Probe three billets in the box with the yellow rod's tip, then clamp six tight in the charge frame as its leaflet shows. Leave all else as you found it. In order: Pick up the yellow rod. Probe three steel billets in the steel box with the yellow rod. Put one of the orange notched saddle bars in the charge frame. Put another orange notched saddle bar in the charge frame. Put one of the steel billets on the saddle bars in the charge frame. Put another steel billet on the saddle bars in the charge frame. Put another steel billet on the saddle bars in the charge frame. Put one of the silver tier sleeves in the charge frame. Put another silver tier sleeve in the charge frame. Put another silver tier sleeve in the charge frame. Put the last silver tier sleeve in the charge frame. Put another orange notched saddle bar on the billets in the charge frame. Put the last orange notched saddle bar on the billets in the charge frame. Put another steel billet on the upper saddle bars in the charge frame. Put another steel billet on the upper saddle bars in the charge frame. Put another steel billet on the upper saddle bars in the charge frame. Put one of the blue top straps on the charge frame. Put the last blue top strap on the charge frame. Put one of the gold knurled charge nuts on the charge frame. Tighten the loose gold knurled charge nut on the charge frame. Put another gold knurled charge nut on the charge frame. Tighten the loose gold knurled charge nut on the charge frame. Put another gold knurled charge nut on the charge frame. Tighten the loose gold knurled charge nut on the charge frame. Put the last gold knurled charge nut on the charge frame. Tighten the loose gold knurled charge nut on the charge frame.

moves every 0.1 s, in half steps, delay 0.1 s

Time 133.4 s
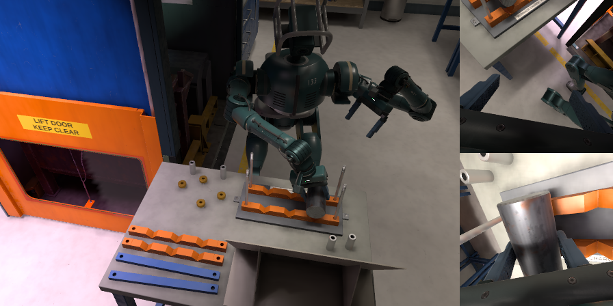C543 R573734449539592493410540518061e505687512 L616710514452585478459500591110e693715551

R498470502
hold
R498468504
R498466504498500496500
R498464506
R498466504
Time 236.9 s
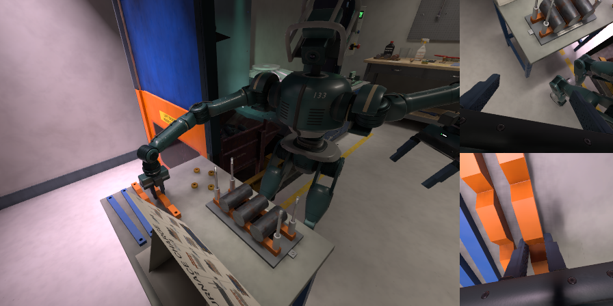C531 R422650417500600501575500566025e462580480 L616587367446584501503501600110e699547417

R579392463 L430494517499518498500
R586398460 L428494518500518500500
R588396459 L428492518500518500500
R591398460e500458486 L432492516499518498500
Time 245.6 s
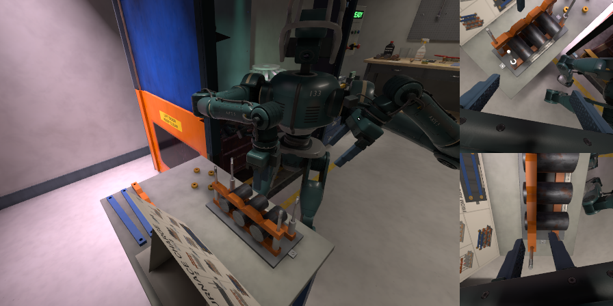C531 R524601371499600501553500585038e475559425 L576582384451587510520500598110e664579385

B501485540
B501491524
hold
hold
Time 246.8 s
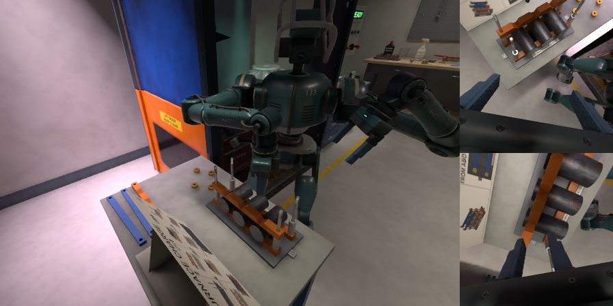C531 R516606373500600500513500599035e462564427 L581582386451587505510500600110e668579394

R401536538500434500500e431516566
R400536537500434500500
R400534537500434500500
R400534537500434500500
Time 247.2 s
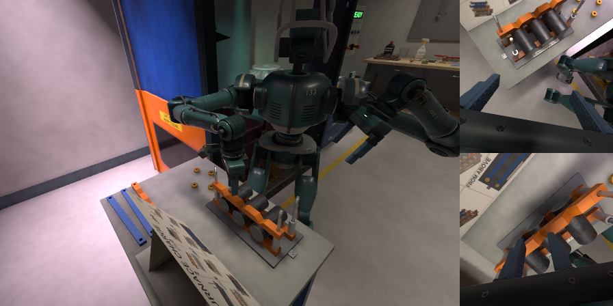C531 R498613380500600500471500596035e451566438 L581582386450587505510500600110e668579394

R401534538501434502500
R403534537501434502500
R400536537500434500500
R400534537500434500500e472504571
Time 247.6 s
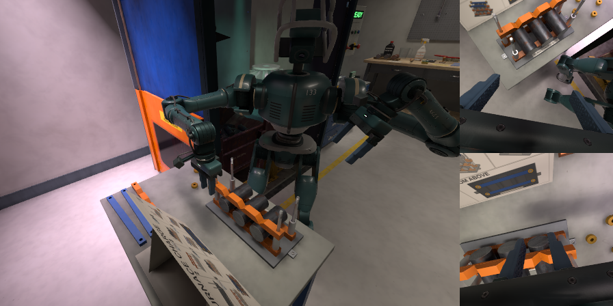C531 R474621388500600500426500567035e439571458 L581582386451587505510500600110e668579394

R398536538500434500500e477500567
R400534537501434502500
R401534538501434502500
R403534537500434500500
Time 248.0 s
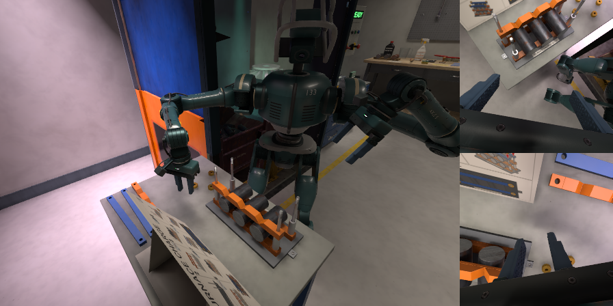C531 R455628395500600500405500530035e436571468 L581582386451587505510500600110e668579394

R401536538500432500500
R401534538500434500500
R400534537500434500500
R403534537501434502500
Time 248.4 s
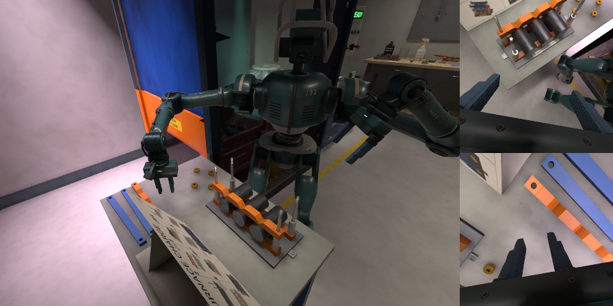C531 R431636404501600500403501477035e434573479 L581582386451587505510500600110e668579394

R404534536499436503500
R422526530498446501500
R440520522500458500500
R469510511500478500500
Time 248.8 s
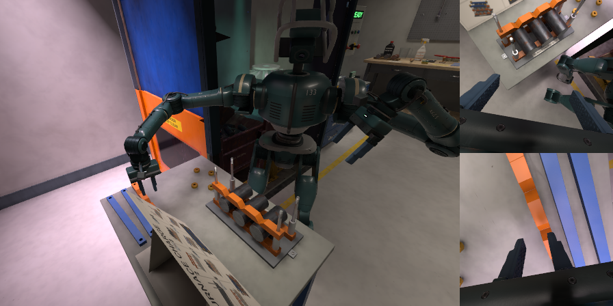C531 R413643410501600500421500439035e434574481 L581582386451587505510500600110e668579394

R488504503
hold
R500500500501500502500
hold
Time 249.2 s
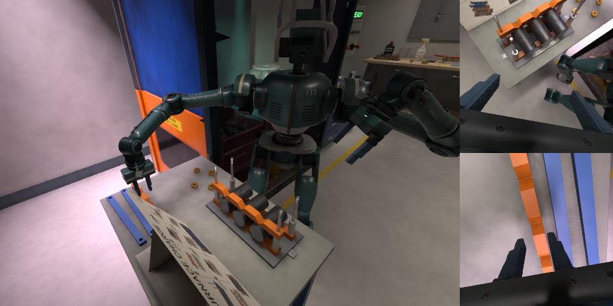C531 R410644411501600500425500434035e434574481 L581582386451587505510500600110e668579394

hold
R505528492e501502487
R507556486
R506568487500498500500
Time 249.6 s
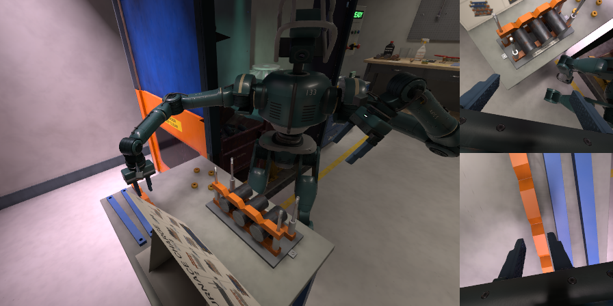C531 R411648410500600500425500434035e434575479 L581582386451587505510500600110e668579394

R502564496
R498548501
R500532500498500501465
R500516500
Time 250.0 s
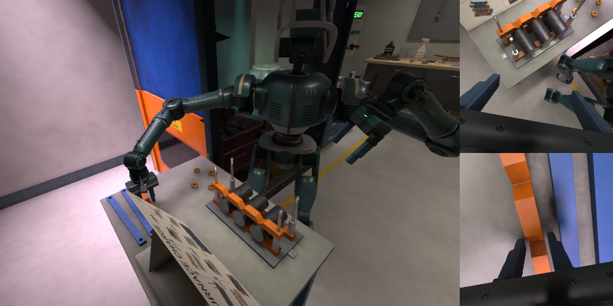C531 R411660409500600500426500433035e435579476 L581582386451587505510500600110e668579394

R501504502500500500500
hold
hold
hold
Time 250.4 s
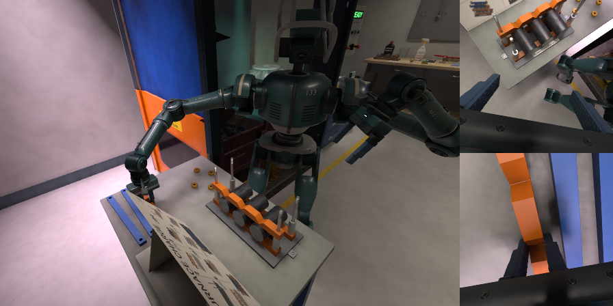C531 R411661409500600500425500433025e435579476 L581582386451587505510500600110e668579394

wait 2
R500478500 L493500497500504500500
R500452500 L485500495500508500500
R497412495 L482500495500512500500
R500374493 L482500495500514500500
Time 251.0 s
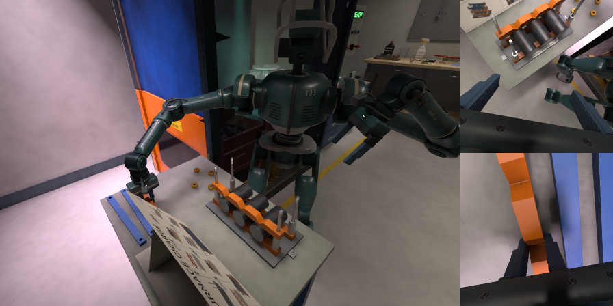C531 R411656410500600501426501433025e434577478 L578582385451587507514500599110e665579392

R501360494 L481502496500514500500
R502358496e494460513 L480500494498512501500
R508364497e497462509 L481500493498512501500
R520364494e498468504 L481500493500514500500
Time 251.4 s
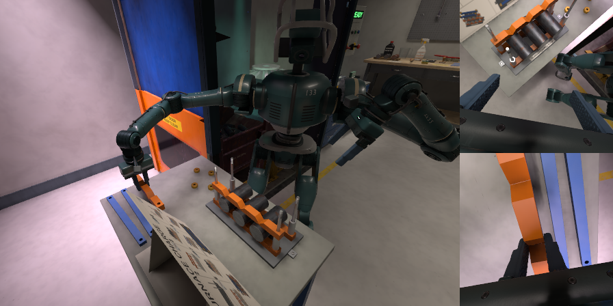C531 R411632409500600501426500433025e434571481 L574582384452587511523500597110e660580389

R548378490e501474502 L480500494501514502500
R578398487e501476502 L480500494501514502500
R607432485499500498500 L482500495500512500500
R624460481 L481500496498512501500
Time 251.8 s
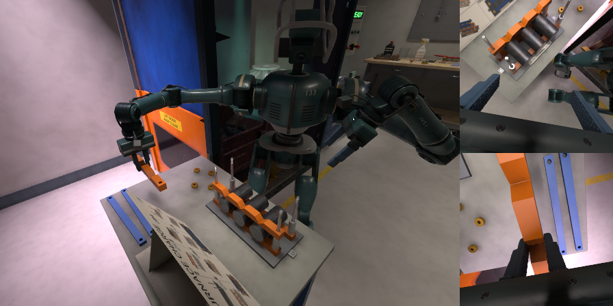C531 R423607408499600501425500434025e434565481 L569582382453587517534499594110e653580385

R629482482 L480500494498514501500
R631490481 L481500493500514500500
R634494482 L482500495500512500500
R634494482499498498500e507496452 L485500495500510500500e488488493
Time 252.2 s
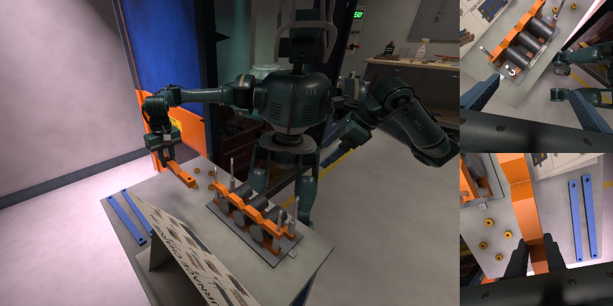C531 R449605405500600501425500434025e434565476 L565582381455587522543500590110e647580383

R634494482e511492443 L488500496500508500500e497482495
R634492482e516492432 L492500498498506501500e498484497
R635494484499498498500e522496424 L496500498
R632492483e531494415
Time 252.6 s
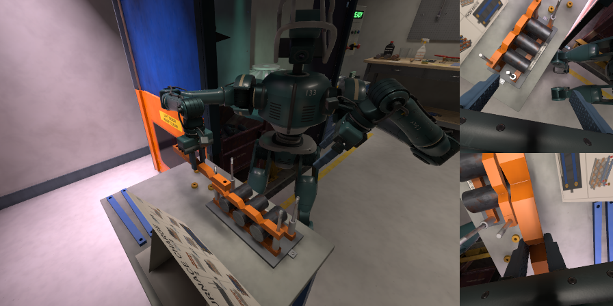C531 R477606401499600501425500434025e438564462 L562582380456587524548500588110e647577382

R635494484e537492411
R635494484e547488407 L501500502
R631494484e557488408
R625494483e564492411
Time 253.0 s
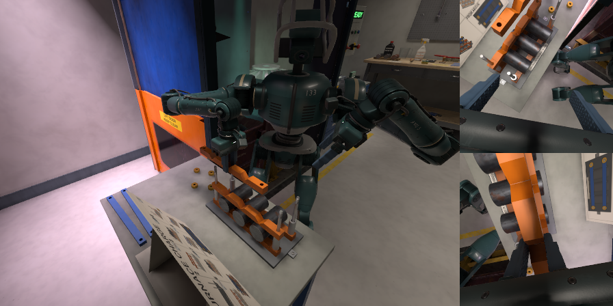C531 R501607399499600500425500434025e444563447 L562582380456587524548500588110e647577382

R604494487e557494430
R580492491e547494448
R541494497e526498474
Re509496492
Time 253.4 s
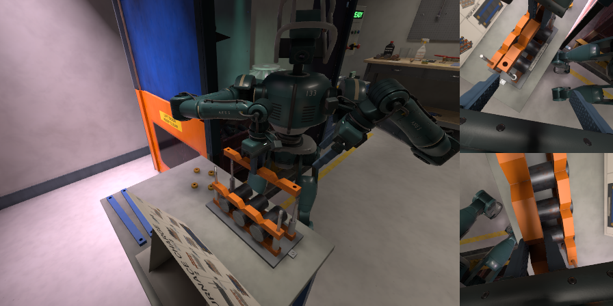C531 R524607396499600500425500434025e458562431 L562582380456587524548500588110e647577382

hold
hold
R502500499502500499500
R502506496503500501500
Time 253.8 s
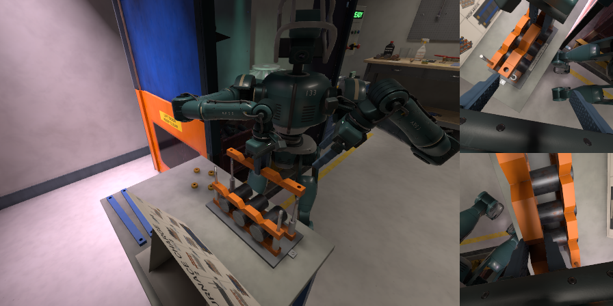C531 R524607396500600500425500434025e458562431 L562582380456587524548500588110e647578382

R501508497
R502504499
R501506502
R501508502
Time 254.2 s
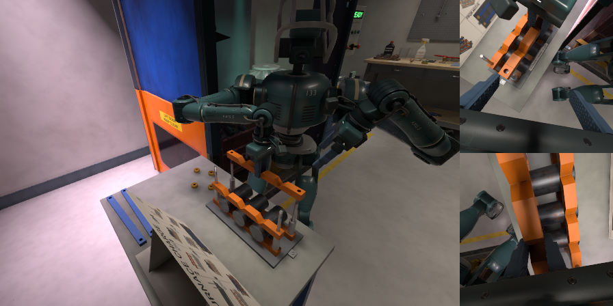C531 R525610395499600501425500434025e458564430 L562582380456587523548500588110e647578382

R498504501501500502500
R500496500
hold
hold
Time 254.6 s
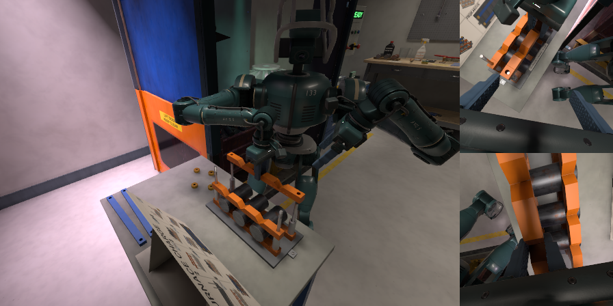C531 R525612395499600502425500433025e458565430 L562582380456587523548500588110e647578382

R500520500
R501552502
R499570503e495530503
R499564503e499530503 Le500500500
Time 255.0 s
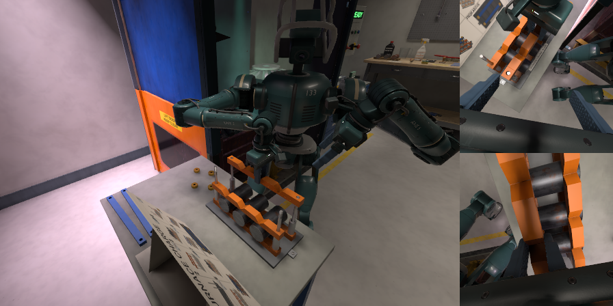C531 R525621395499600501425500433025e458570430 L562582380456587523548500588110e647578382

R498558501e501528502
R500552500e503522501
R501540502e503524501
R500528500500500500513e503514501
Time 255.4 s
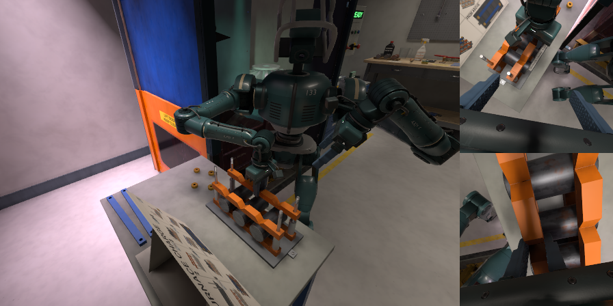C531 R524635395499600501425500433025e459576431 L562582380456587524548500588110e647577382

R501512502e500502500
hold
hold
R498502501
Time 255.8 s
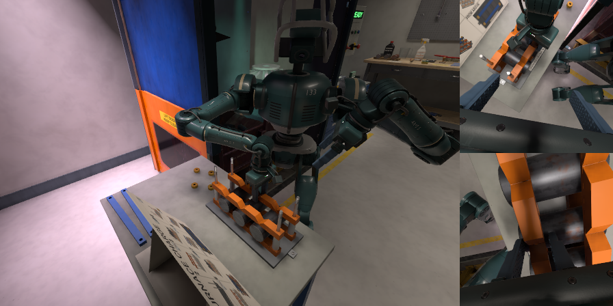C531 R525637395500600501425500433038e459576431 L562582380456587523548500588110e647578382

hold
hold
hold
R497458502500508500540 L526492507501486502500
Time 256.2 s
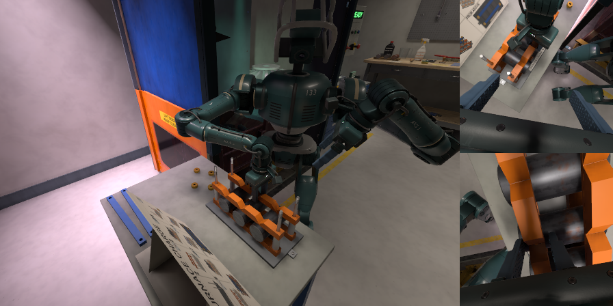C531 R524637396499600501425500433038e459577431 L562582380456587523548500588110e647578382

R489418505498520501540 L551484512501470502500
R480408513497540502540 L566480517501464502500
R468424521497558502540 L566480517501462502500
R460432523496566501540e468460535 L568480516501462502500
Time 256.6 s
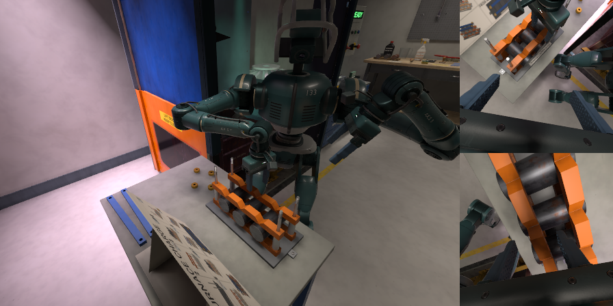C531 R521622398499600499413499451067e456571432 L573579383451586514529500596110e657577386

R461432525494568502539 L568478516501462502500
R460432526495568503500 L570480516501462502500
R460432526497568502500 L569482515501464502500
R460432523497568502500 L561482513500468500500
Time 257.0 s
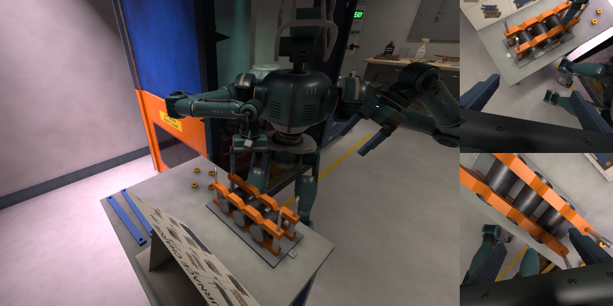C531 R512606404496600496400496505107e448561442 L589574386447585498497500600110e678572402

R460434523494568502500 L548484512500474500500
R459434525494568502500 L528492506500484500500
R459432525497568502500e485462539 L509498503
R460432523497568502500e490448543 L500500500
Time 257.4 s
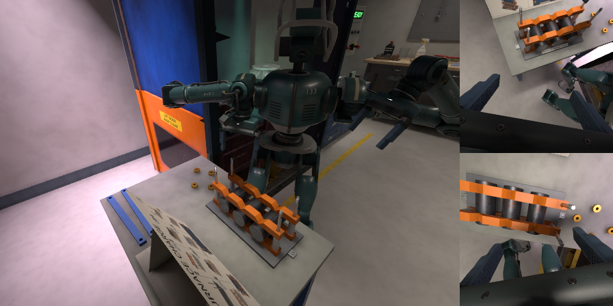C531 R503592409493600494415497553110e444554450 L596572388448585491484500599110e684570409

R461432525497568502500e491440549
R461432525495568503500e493440552
R461434525494566502500e495450551
R468446521496554501500e500458543
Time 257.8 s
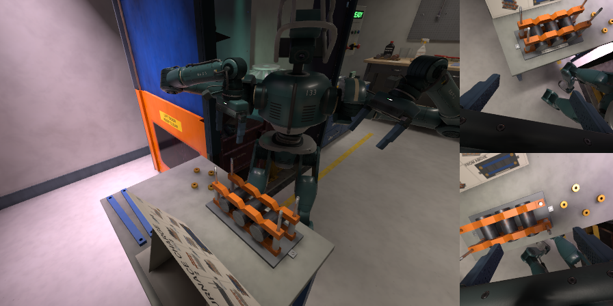C531 R495577414488599495451499587110e442542461 L596572388448585491484500599110e683570408

R475460516498542501500e502468532
R487478509498524501500
hold
hold
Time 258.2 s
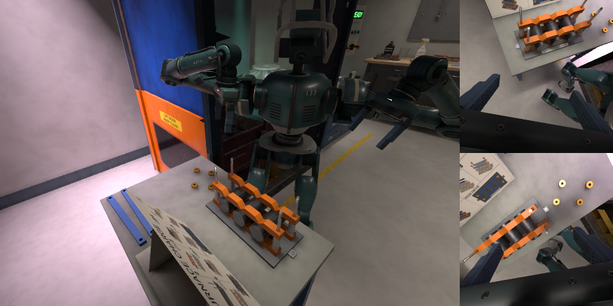C531 R491572417487599495469500595110e442538466 L596572388448585491484500599110e683570408

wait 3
L501500497
R501500497
hold
R500500500
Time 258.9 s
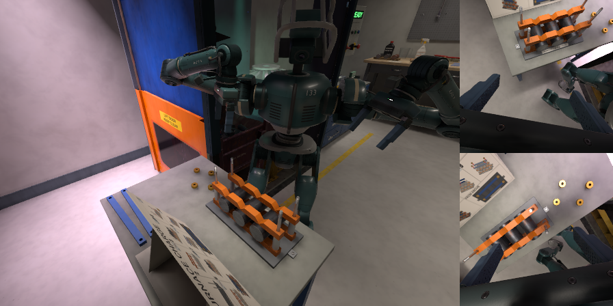C531 R492572416487599495469500595110e443538465 L596572387448585491484500599110e683570408

hold
hold
B498502499
B496506498
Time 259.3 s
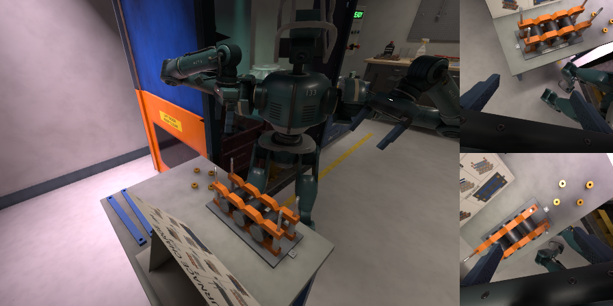C531 R492572416487599495469500595110e443538465 L596572387448585491484500599110e683570408

B492510497
B489514496
B485518495
B483522494
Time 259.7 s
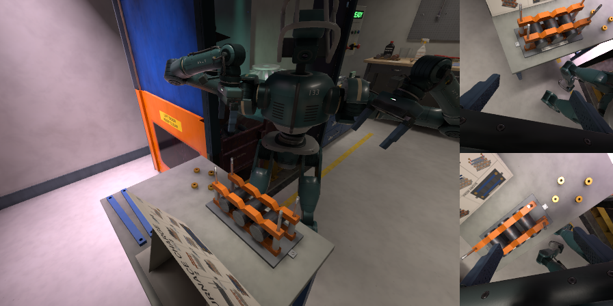C531 R496572419487599496470500595110e449538470 L601572389448585492485500599110e689570410

B480525493
L500500500 B478528492
B475531491
B473534490
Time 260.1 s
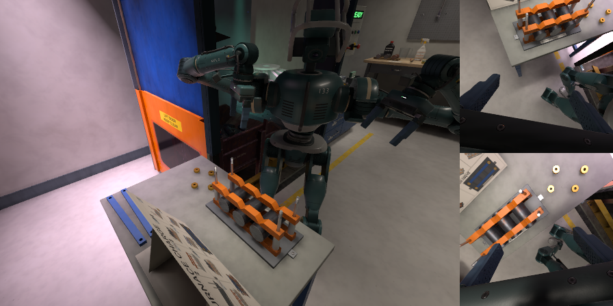C531 R508572426487599496472500596110e463538478 L611572394448585493487500599110e701570412

B472536490
B471537490
B469538489
B469538488
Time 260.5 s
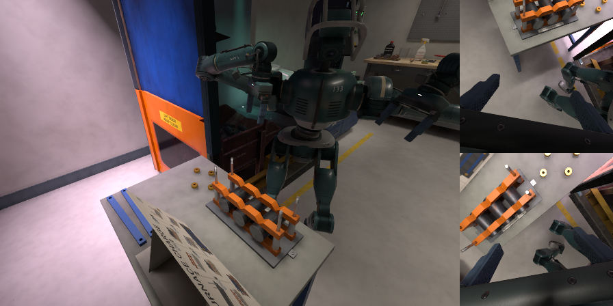C531 R525572435487599496475500597110e481538488 L627572400448585495490500600110e718570416

B469539488
B469540489
B469539489
B470537489
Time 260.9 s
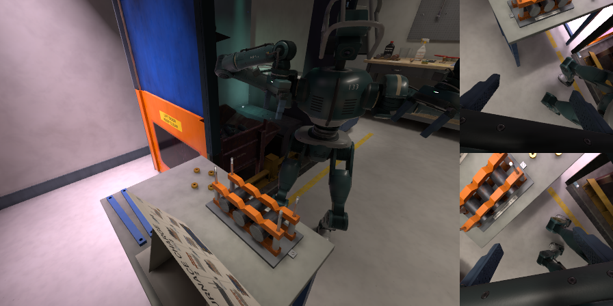C531 R543572445487599497478500598110e502538499 L644572406447585496494500600110e735570418

B471536490
B473535490
B474532491
B476529492
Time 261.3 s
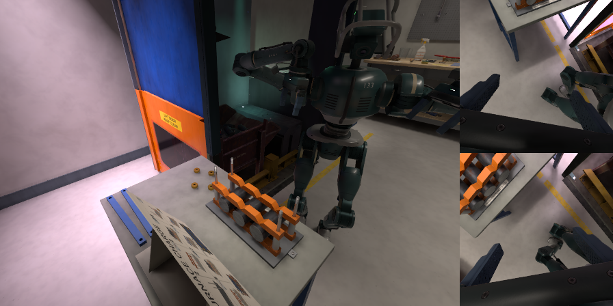C531 R560572453487599497481500598110e520538508 L660572411447585498497500600110e751570420

B479527492
B482524493
B484520494
B487515496
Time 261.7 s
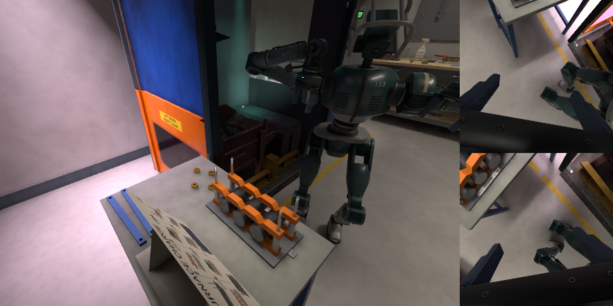C531 R573572458487599497483500599110e533538514 L672572414447585499499500600110e762570422

B490512497
B494508498
B497504498
B500500497
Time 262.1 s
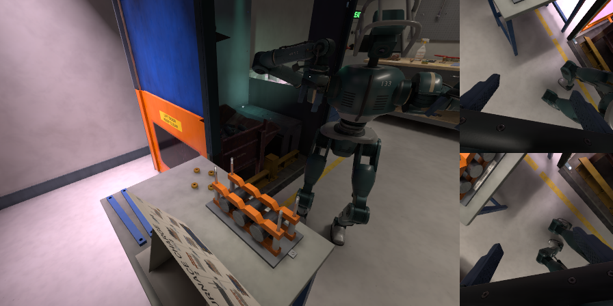C531 R578572460486599497484500599110e537538516 L677572415447585500500500600110e766570422

B502496492
B504493484
B506490476
B507487468
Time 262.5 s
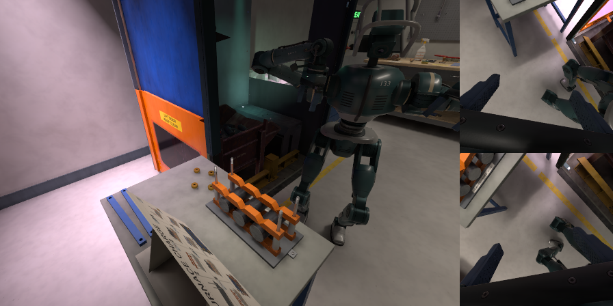C531 R575572462486599498486500599110e536538519 L673572415447585501502500600110e762570420

B509484461
B510481454
B512478448
B513476442
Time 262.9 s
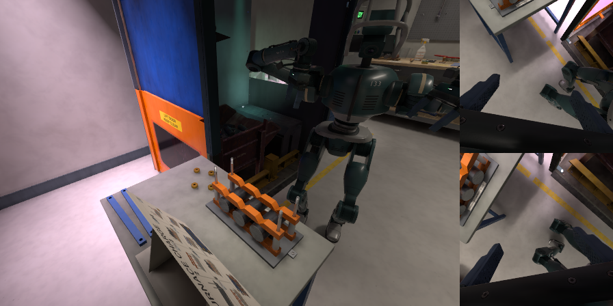C531 R560572474486599500499500600110e528538539 L651572414448585508515500599110e736570406

B514474436
B515471431
B516469426
B516467423
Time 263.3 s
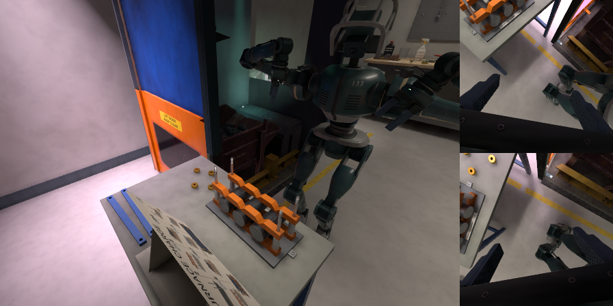C531 R542572495486599502519500598110e522538566 L619572419450585518534500594110e699570394

B517466420
B518465418
B518465416
B518464414
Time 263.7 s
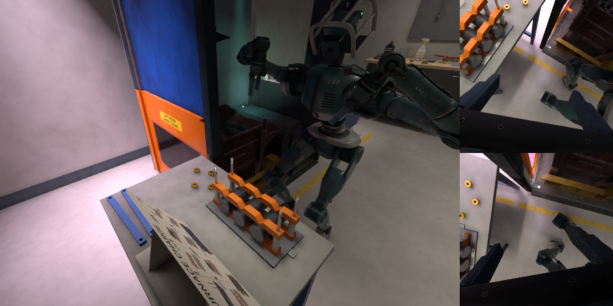C531 R524572525487599505542500591110e522538599 L581572433456585529556500583110e653570389

B518464415
B518464416
B518464416
B517466419
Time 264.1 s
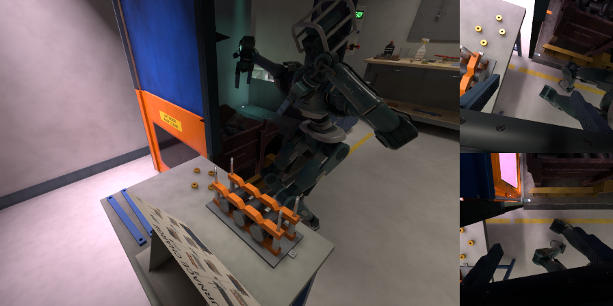C531 R515572561489599508563500578110e531538633 L546572458465585539575500567110e605570397

B517467421
B516468424
B515470429
B515472434
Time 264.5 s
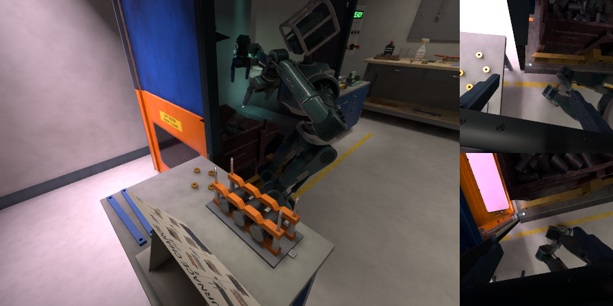C531 R514572595491599510579500561110e546538660 L521572487475585546588500548110e565570414

B514474439
B512477444
B511480450
B510482457
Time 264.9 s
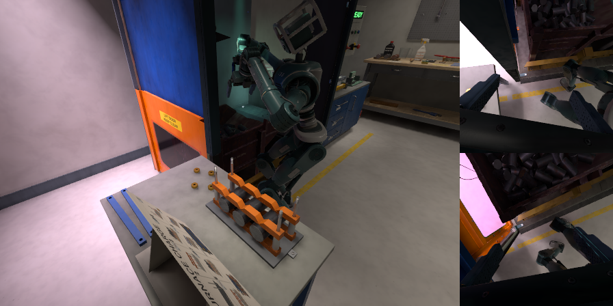C531 R519572620493599512589500546110e561538678 L507572513483585550595500531110e539570432

B509485464
B507488472
B505492479
B503495487
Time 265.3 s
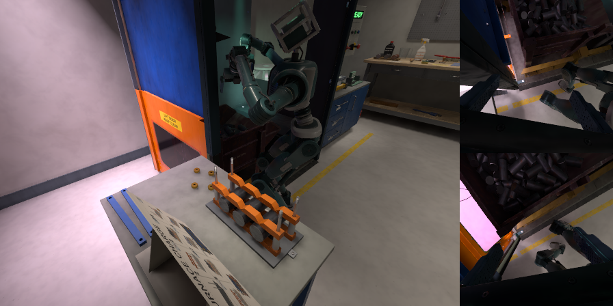C531 R523572634495599512593500537110e570538687 L500572528488585551598500522110e526570443

hold
hold
hold
R500502500 L500502500
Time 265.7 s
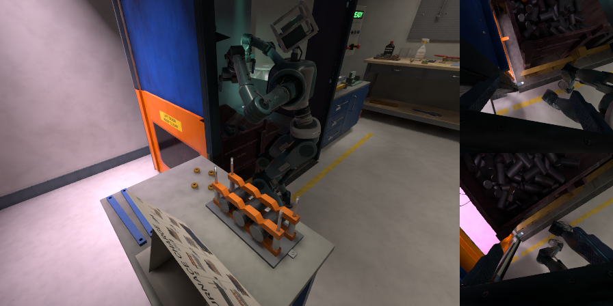C531 R524572636495599513593500536110e571538687 L500572531489585552598500520110e524570444

R500512500e500510500 L500510500e500510500
R500524500e500524500 L500524500e498524501
R500534500e500536500 L500536500e498536501
R500542500e500542500 L500544500e502540499
